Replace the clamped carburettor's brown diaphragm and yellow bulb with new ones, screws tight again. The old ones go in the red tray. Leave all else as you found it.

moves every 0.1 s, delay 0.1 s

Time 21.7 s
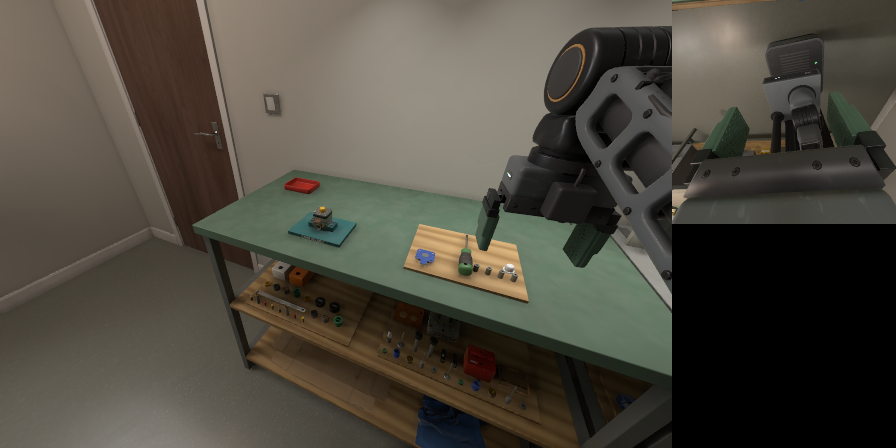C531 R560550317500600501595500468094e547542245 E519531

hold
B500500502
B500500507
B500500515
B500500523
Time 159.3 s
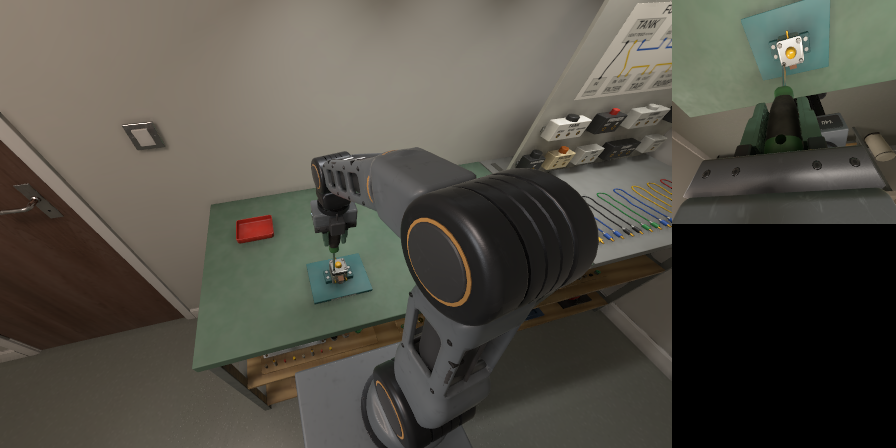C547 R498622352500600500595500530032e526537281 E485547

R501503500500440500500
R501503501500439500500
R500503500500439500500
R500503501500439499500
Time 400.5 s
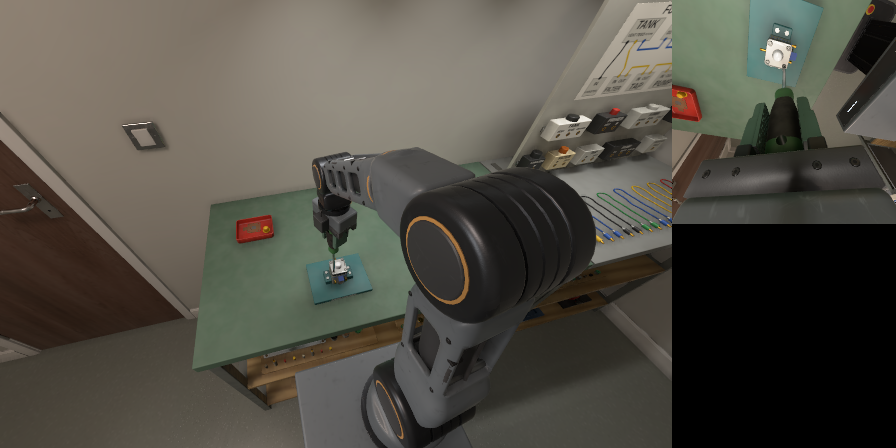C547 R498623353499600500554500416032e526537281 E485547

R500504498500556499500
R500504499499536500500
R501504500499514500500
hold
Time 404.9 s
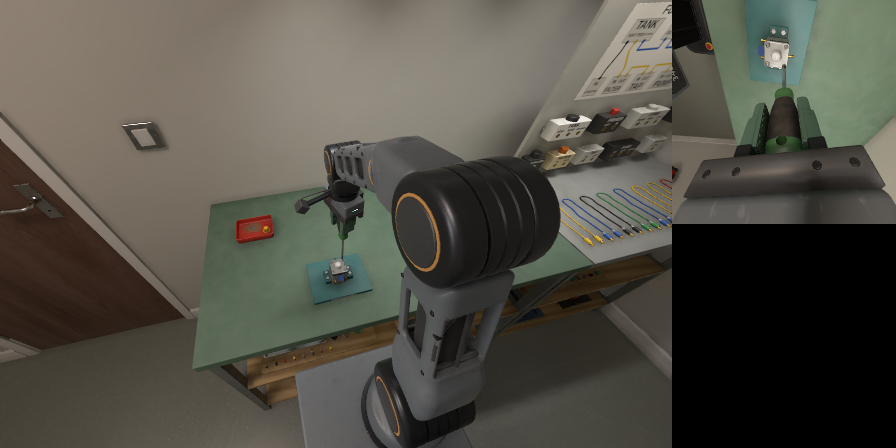C547 R503622363500600500458500591032e525539288 E485547

R500504501500560500500
R500504501500561500500
R500504501499561500500
R501504501499560500500
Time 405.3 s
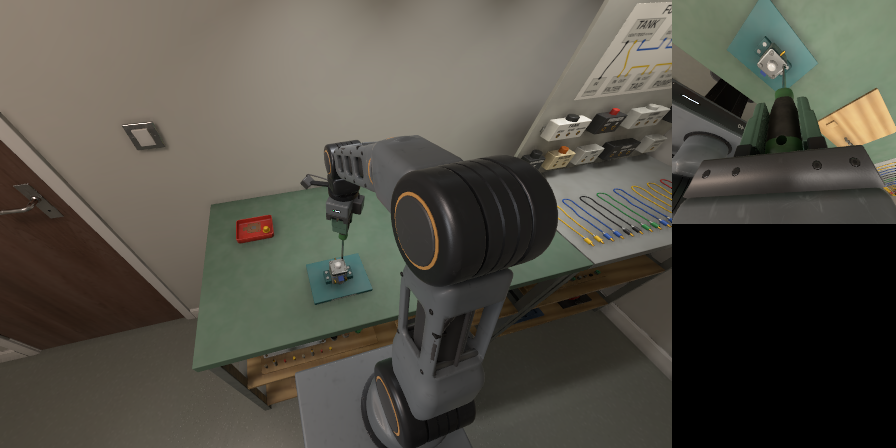C547 R503622363500600501544500590032e525539288 E485547

R501504500500560500500
R501504500500560500500
R501504500500560500500
R501504500499561500500
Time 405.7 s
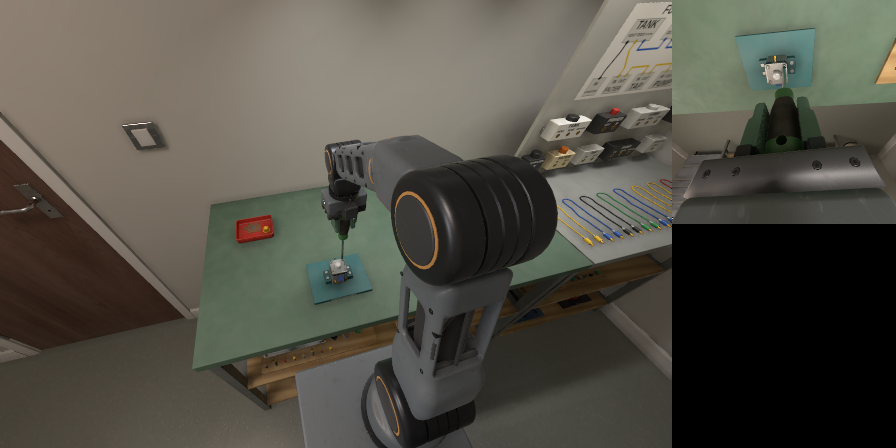C547 R504622364500600501597500523032e525539289 E485547

R501504500500561500500
R501504499500560500500
R501504499500560500500
R501504499499561500500
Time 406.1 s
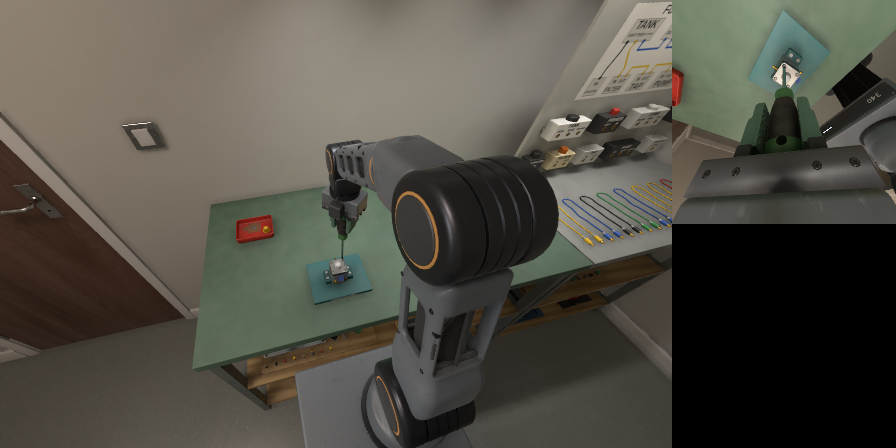C547 R504622363500600501579501439032e525539289 E485547

R501504499499561500500
R501504498500560500500
R500503498500556499500
R500501499499536499500
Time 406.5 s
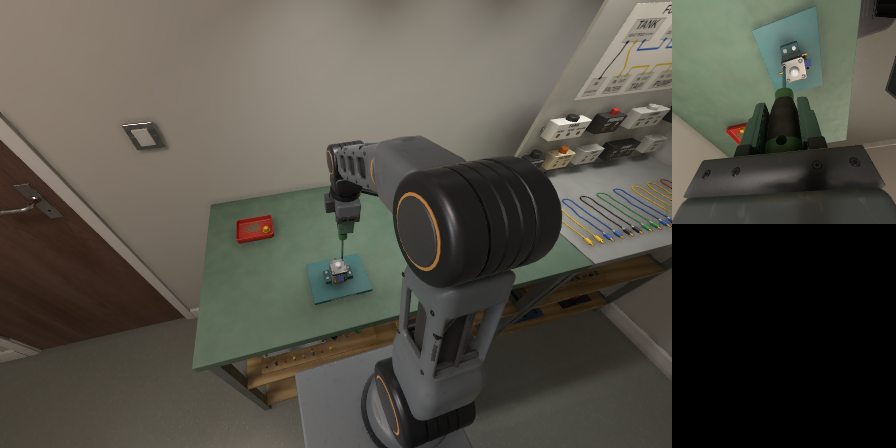C547 R505622363499600501503501400032e525539288 E485547

R500498500499510500500
R501498500499478500500
R500498500500454500500
R500499501500443500500
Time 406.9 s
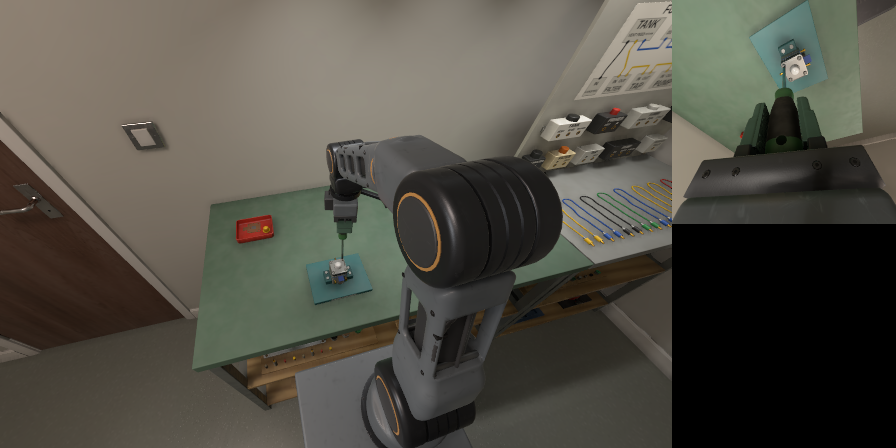C547 R505621363500600500507500400032e525539288 E485547

R500500501500441500500
R499500501500441500500
R499500501500441500500
R499499501499440500500
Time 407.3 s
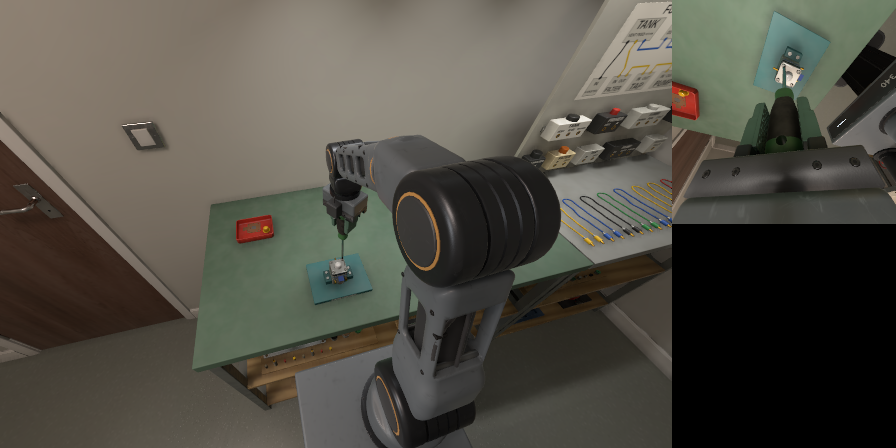C547 R504621363500600500581500442032e525539288 E485547

R499500500499440500500
R499500500500441500500
R499500499500441500500
R499500499500441500500
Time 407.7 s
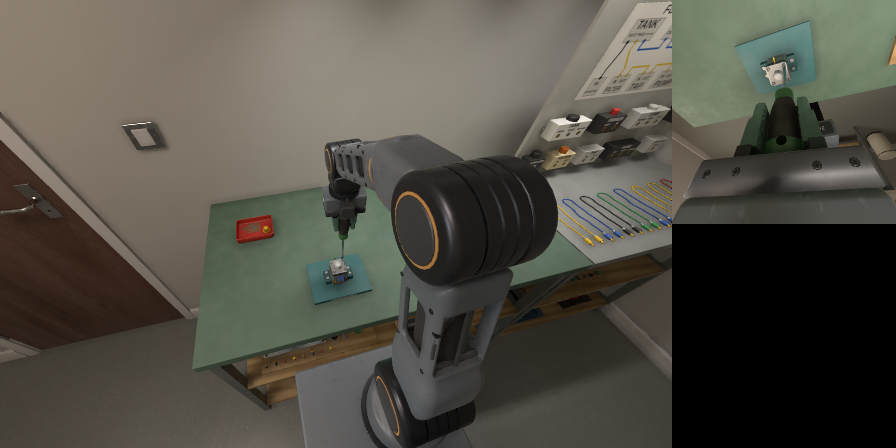C547 R504621363500600500597500526032e525539288 E485547

R499500500499440500500
R499500499499440500500
R500500499500441501500
R500500499500441501500
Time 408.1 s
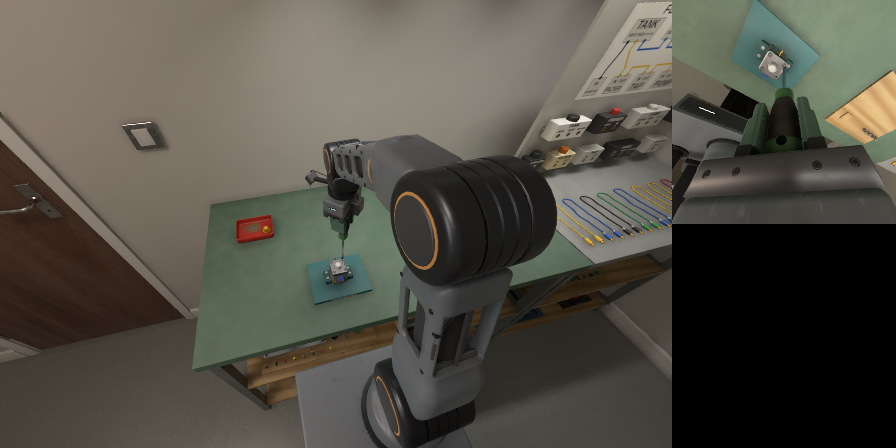C548 R503621363500600500540500592032e525539288 E485547

R500500499500441500500
R500500499500440500500
R501499499500440500500
R501499499500441500500
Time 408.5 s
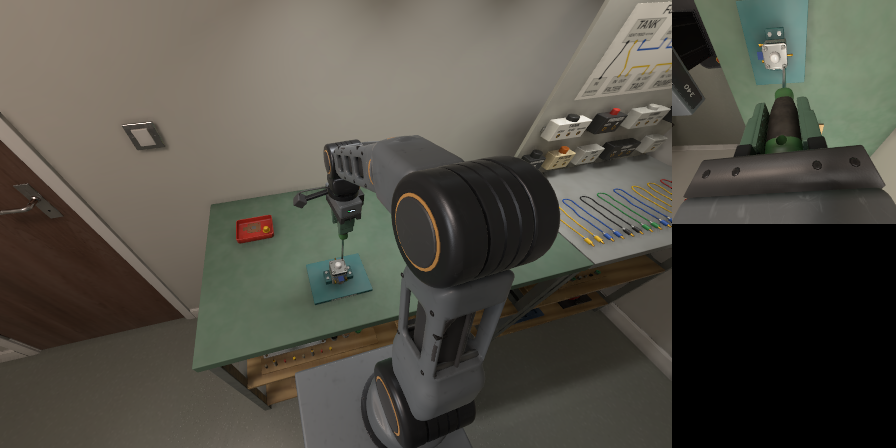C547 R503621363500600500454500589032e525539288 E485547

R501500499500441500500
R501500499500441500500
R501500499500445500500
R501502500499465500500
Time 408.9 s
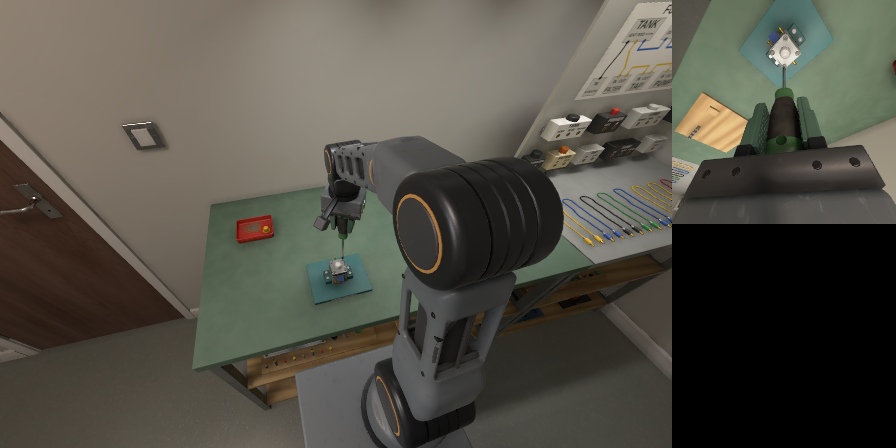C547 R504621362500600500402500522032e525539287 E485547

R500504500499487500500
R500504500
hold
hold
R500504500499525500500
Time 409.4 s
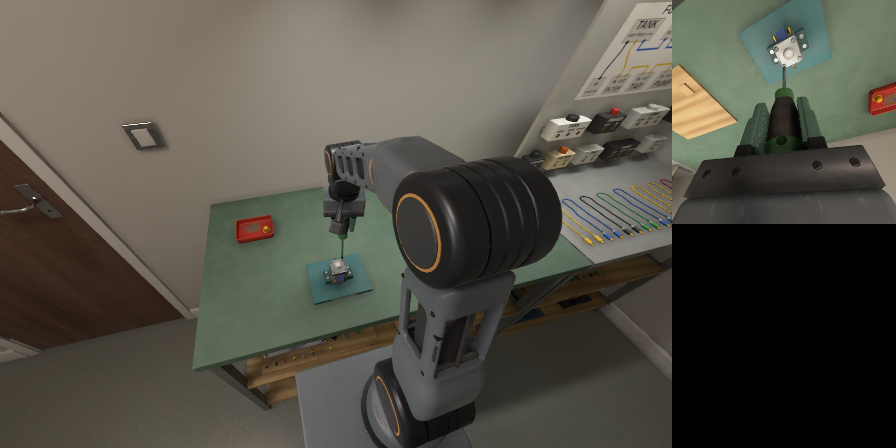C547 R504622362500600501400500501032e525539288 E485547

R500505500500550500500
R499504500500559500500
R499504500499560499500
R499504501499560499500
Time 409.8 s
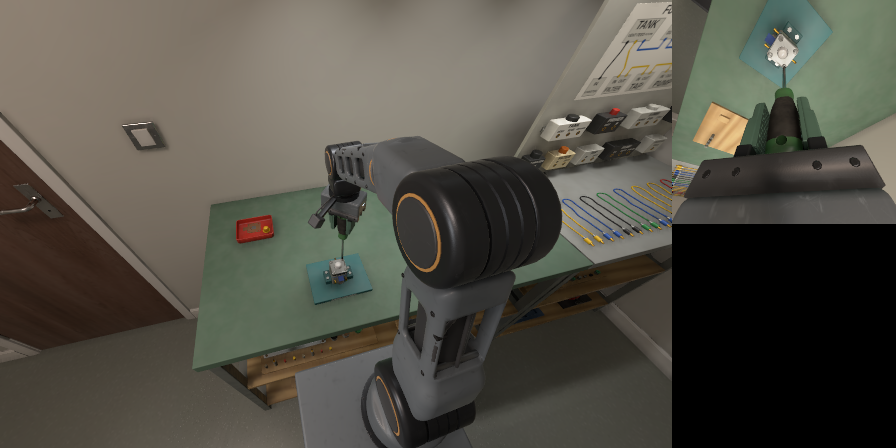C547 R504622363500600501416499555032e525539288 E485547

R500504501499560500500
R500504501500561500500
R500504501500561500500
R500504501499560499500
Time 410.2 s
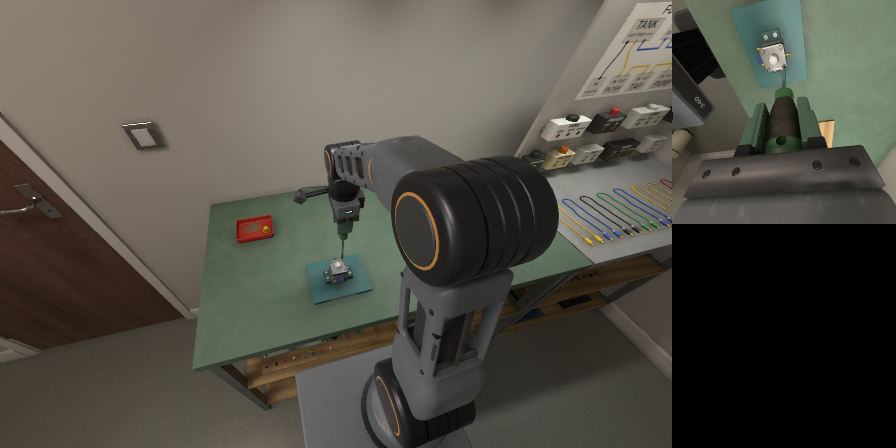C547 R503622363500600501490499599032e525539288 E485547

R501504501499560500500
R501504500500561500500
R501504500500561499500
R501504500499560499500
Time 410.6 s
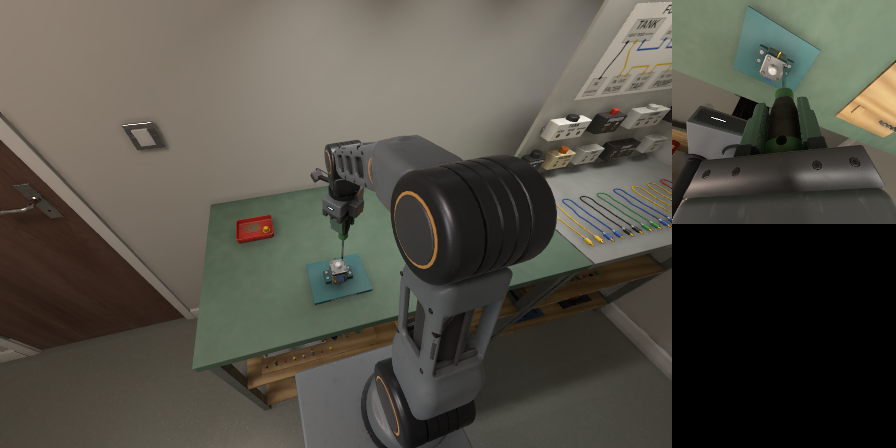C547 R504622363500600501571500571032e525539289 E485547

R501504500499560500500
R502504500500561500500
R501504499500561500500
R501504499499560499500
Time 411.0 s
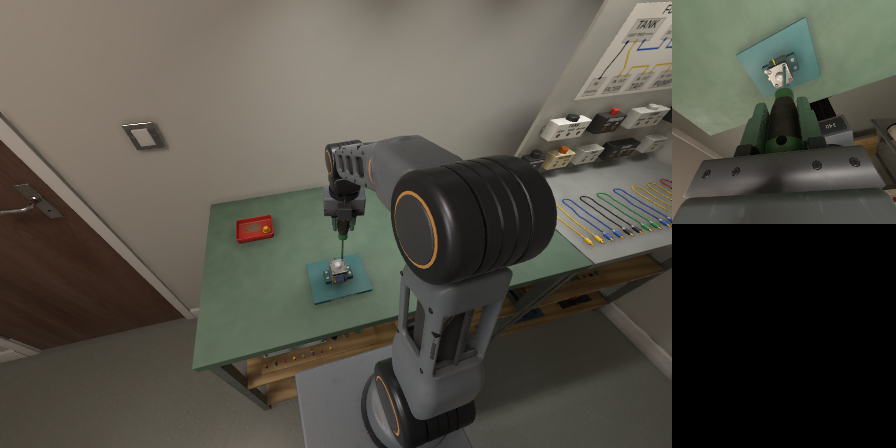C547 R504622364500600501599500490032e525539289 E485547

R501504499499560499500
R501504499500560500500
R501504498500561500500
R501504499500561500500
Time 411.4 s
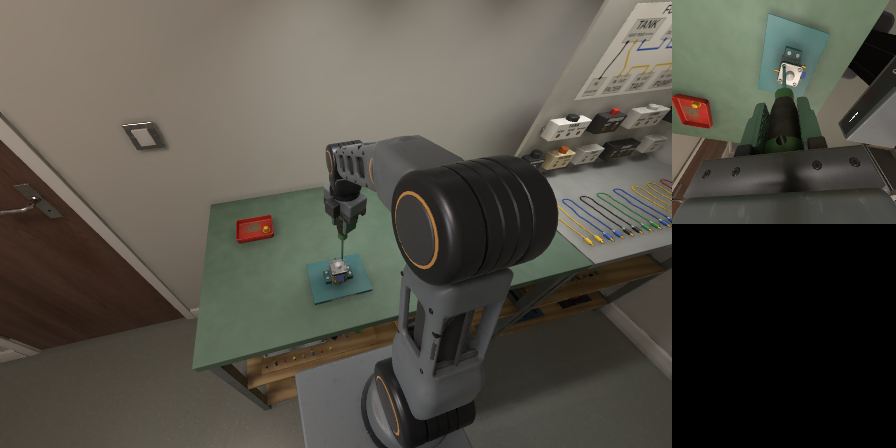C547 R504622363500600500555501417032e525539288 E485547

R500503499499556499500
R500501499499536499500
R500498499500510500500
R501498500500478500500
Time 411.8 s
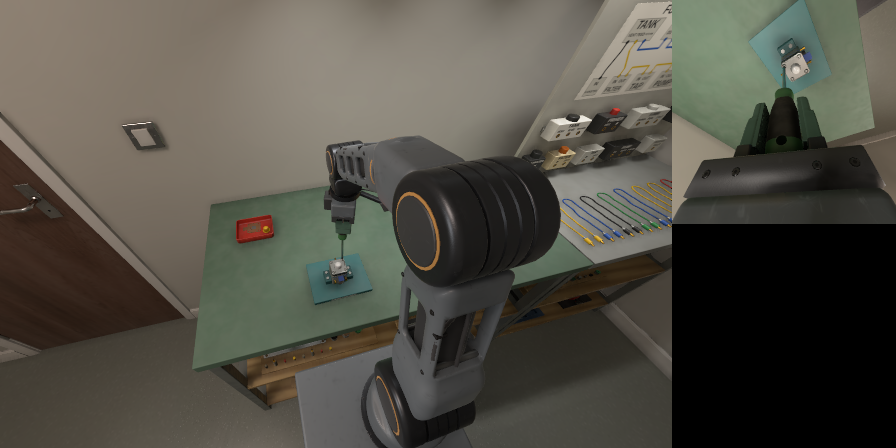C547 R504622363500600500484500401032e525539288 E485547

R500498501499454500500
R500500501499443500500
R500500501500441500500
R500499500500441500500
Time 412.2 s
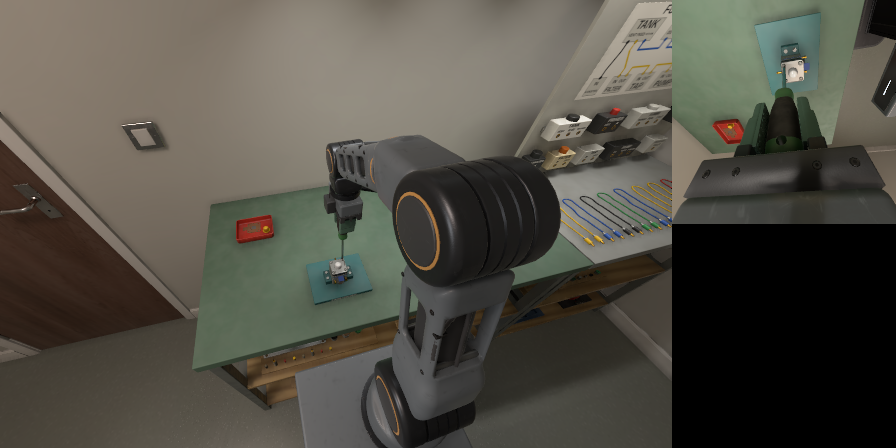C548 R505621363500600500538500408032e525539288 E485547

R499499501500440500500
R499500501499440500500
R499500500500441500500
R499500500500441500500
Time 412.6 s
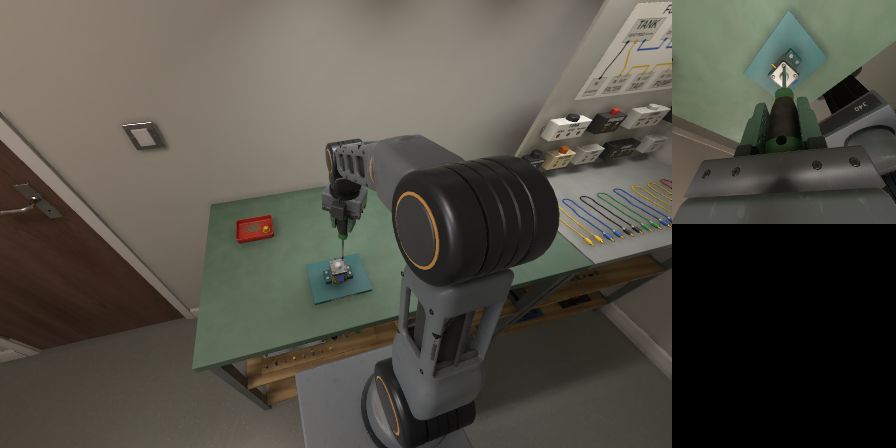C547 R504621363500600500596500472032e525539288 E485547

R499500500500441500500
R499500500499440500500
R499500499499440500500
R499500499500441501500
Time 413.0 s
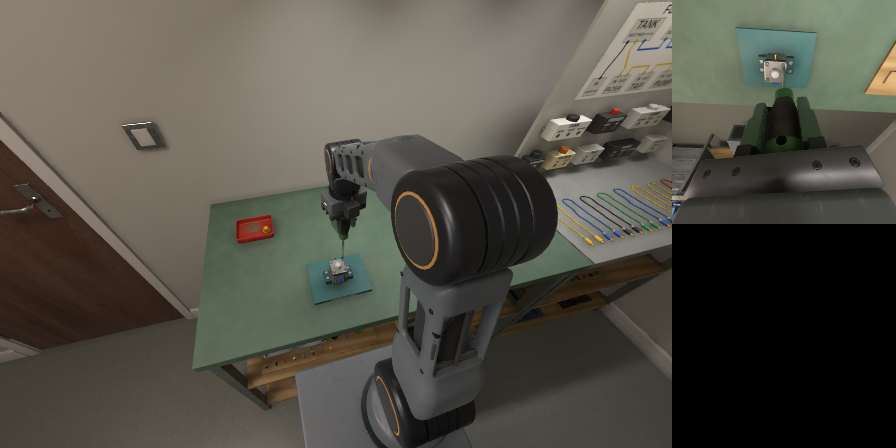C547 R504621363500600500583500556032e525539288 E485547

R499500499500441501500
R500500499500441500500
R500500499500440500500
R500499499500440500500
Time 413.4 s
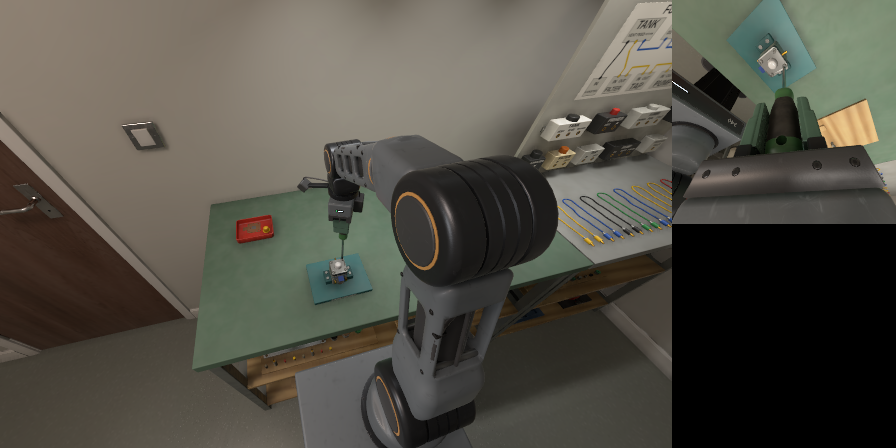C547 R503621363500600500509500600032e525539288 E485547

R501499499500441500500
R501500499500441500500
R501500499500441500500
R501500499500440500500
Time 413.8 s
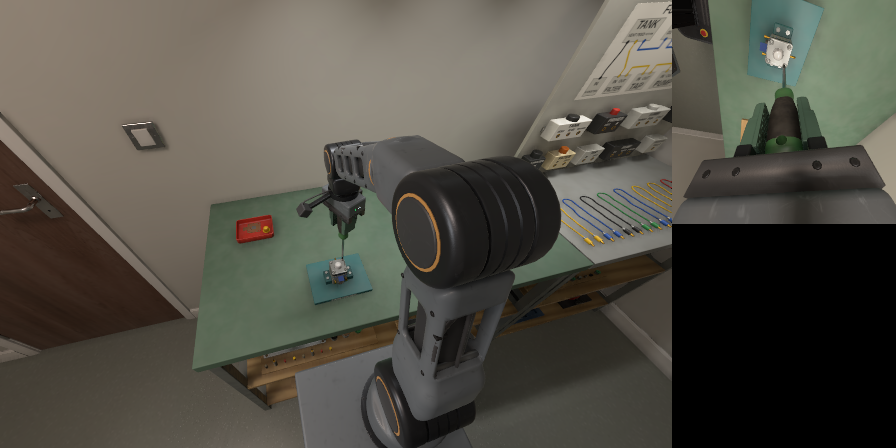C547 R504621362500600500428500569032e525539288 E485547

R501500499500444500500
R501502500499465500500
R501504500
R500504500499498500500
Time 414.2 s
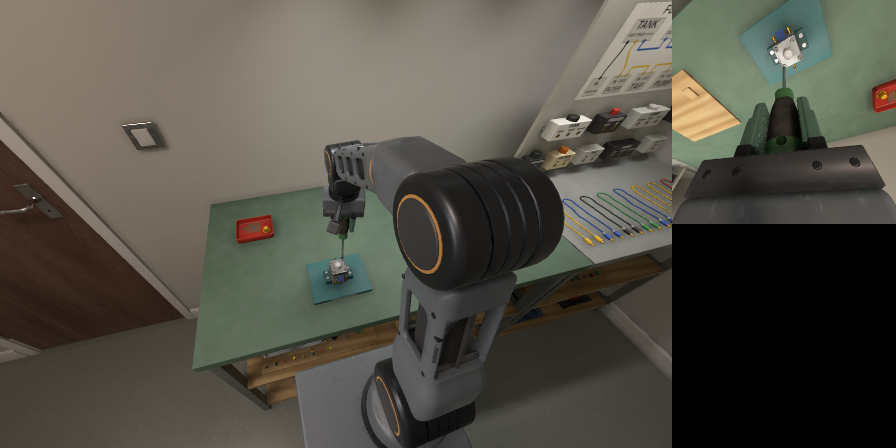C547 R504622362500600501400500502032e525539287 E485547

hold
hold
R500504500499525500500
R499504500500550500500
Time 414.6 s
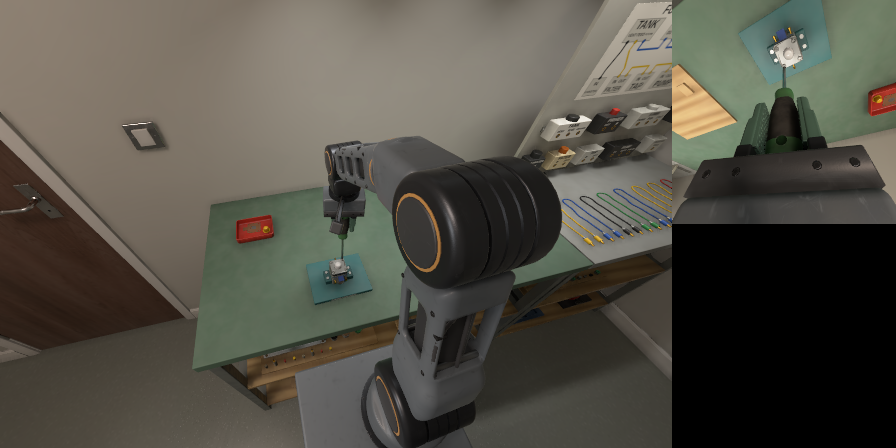C547 R504622362500600500400500500032e525539288 E485547

R499504500500560500500
R499504500500560499500
R499504501499561500500
R500504501499561500500
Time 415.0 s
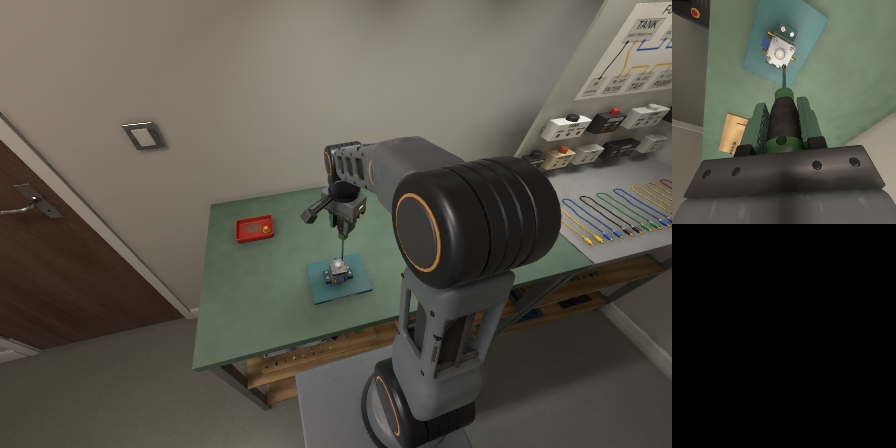C547 R503622363500600501430499572032e525539288 E485547

R500504501499560500500
R500504501500560500500
R500504501500561499500
R500504501499561500500
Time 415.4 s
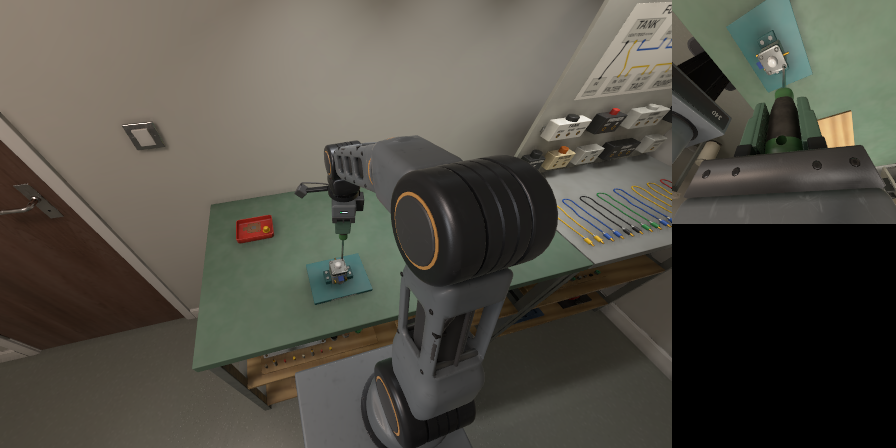C547 R503622363500600501511500599032e525539288 E485547

R501504501499560500500
R501504501500560500500
R501504500500561499500
R501504500500561500500
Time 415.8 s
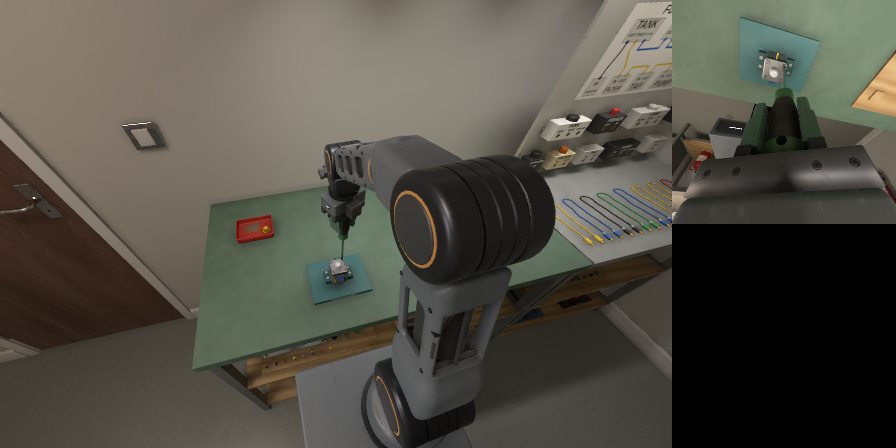C547 R504622363500600500584500554032e525539289 E485547

R502504500500560500500
R501504500500561500500
R501504499500561499500
R501504499500560499500
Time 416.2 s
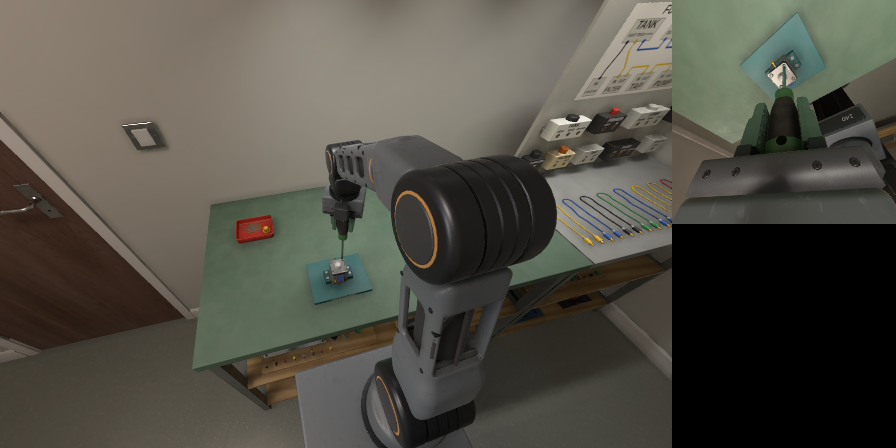C547 R504622364500600500595500468032e525539289 E485547

R501504499500560500500
R501504499500561500500
R501504499499561500500
R500503499499556500500
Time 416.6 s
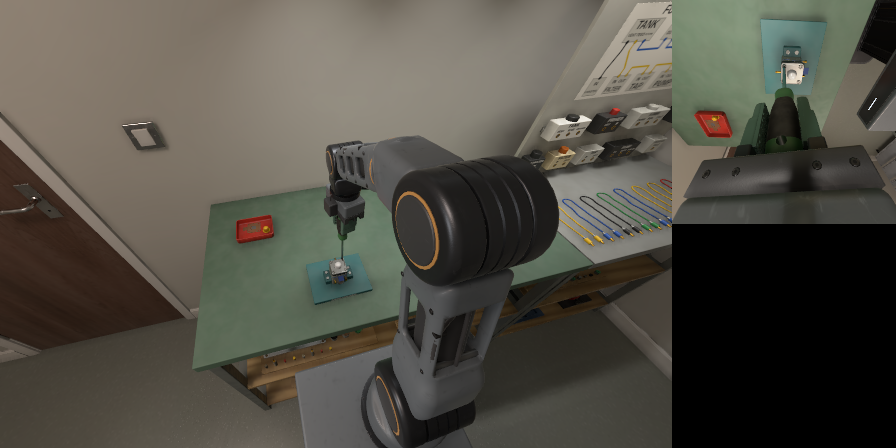C547 R504622363500600501535501406032e525539288 E485547

R500501499500536499500
R500498499500510499500
R500497500500478500500
R500498501499454500500
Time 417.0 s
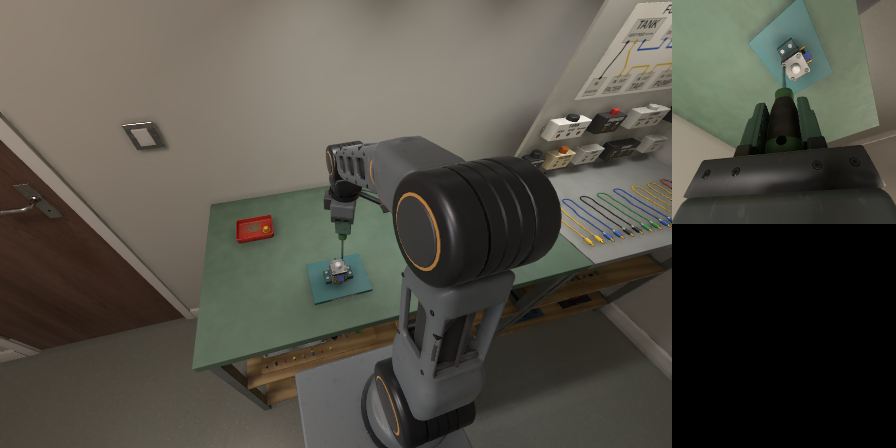C547 R505622363500600500484500401032e525539288 E485547

R500499501499443500500
R500500501500441500500
R500500501500441501500
R499500501500441501500
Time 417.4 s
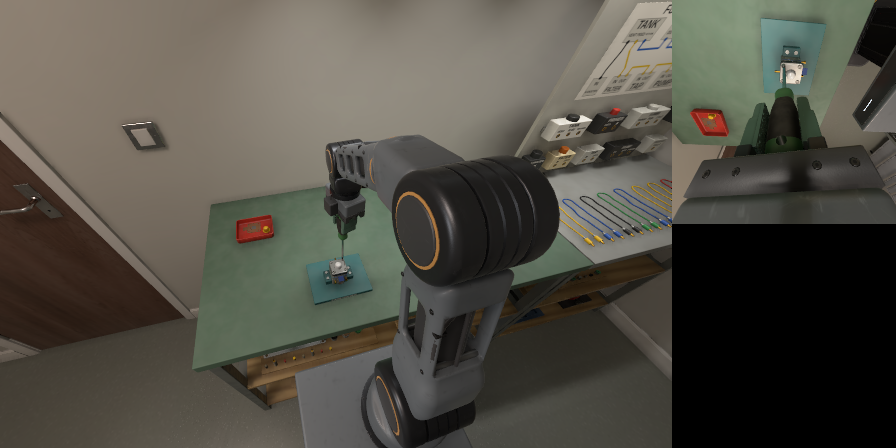C547 R504621363500600500558500418032e525539288 E485547

R499500501500440500500
R499500500500440500500
R499500500500441500500
R499500500500441500500
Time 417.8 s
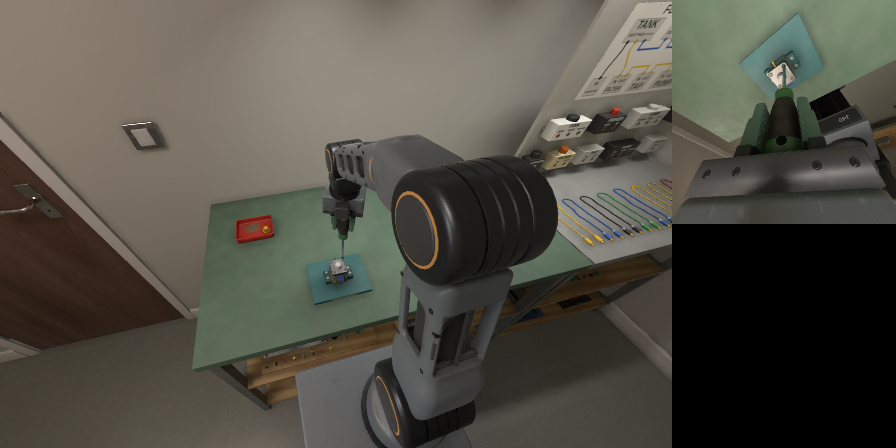C547 R504621363500600500600500494032e525539288 E485547

R499500499500440500500
R499499499500440500500
R499499499500441500500
R499500499499441500500
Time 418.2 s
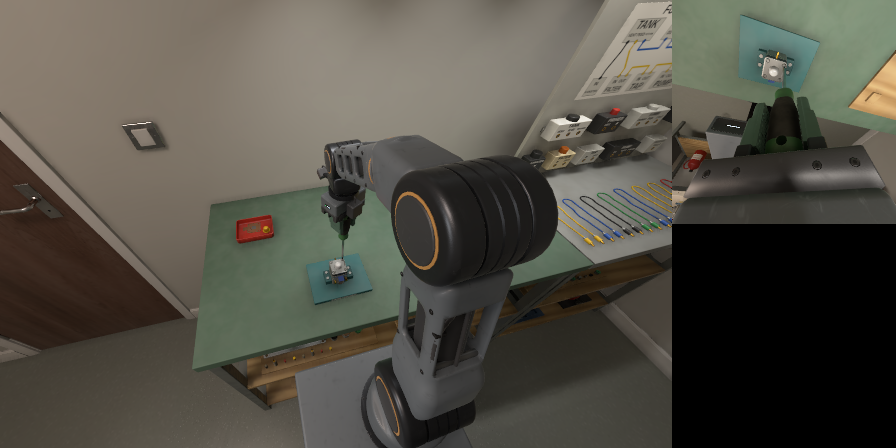C547 R504621363500600500568500573032e525539288 E485547

R500500499499441500500
R500500499500441500500
R500500499500440501500
R500500499500440501500
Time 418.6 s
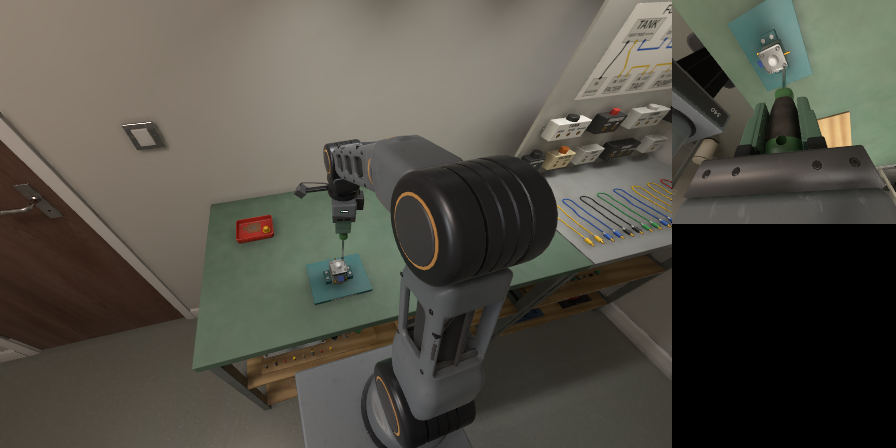C547 R503622363500600500486500599032e525539288 E485547

R501500499500441500500
R501499499500441500500
R501499499500440500500
R502500500500445500500
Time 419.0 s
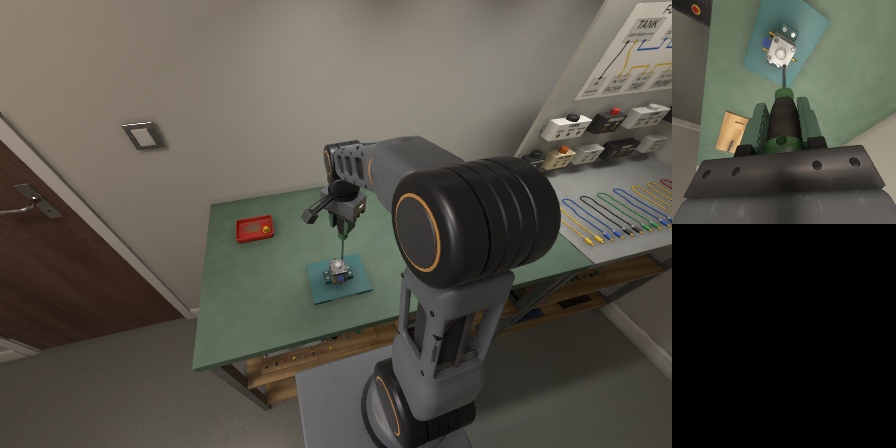C547 R504621362500600500414500552032e525539288 E485547

R501503500500465500500
R500504500
R500504500
R500504500499500500500
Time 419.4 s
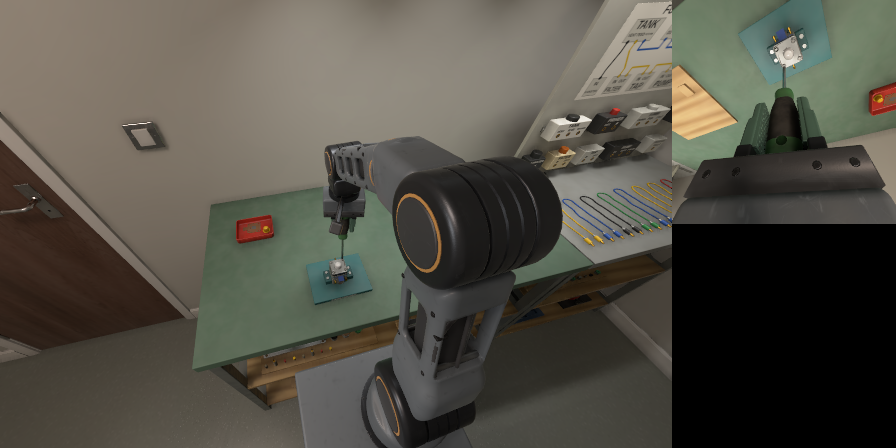C547 R504622362500600501400500501032e525539288 E485547

hold
hold
R500504500500525500500
R499504500500550500500
